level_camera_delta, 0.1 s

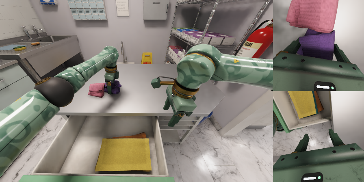R 127 303 215, -11 99 1, 0 -1 100, 66. L -164 365 477, -14 99 1, 0 -1 100, 99. Base. Head 0 40. Camera 1221, 0 64 77, 100 0 0

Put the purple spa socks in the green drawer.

L500500499500500500497 B500500500
